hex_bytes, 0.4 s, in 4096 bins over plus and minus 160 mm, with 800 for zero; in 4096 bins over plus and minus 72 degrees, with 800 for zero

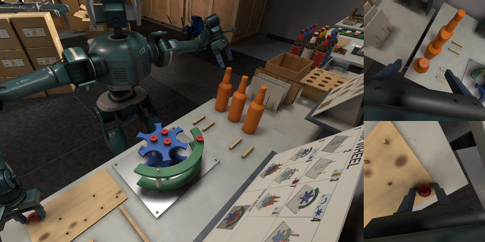R -492 705 286, 0 100 0, -93 0 -37, 48. L 252 421 983, 45 85 -27, -51 0 -86, 110. Base. Camera 724, 2 65 76, 100 -3 0

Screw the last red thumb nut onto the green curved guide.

80180080C800800800EE0800800800800800800000800800800
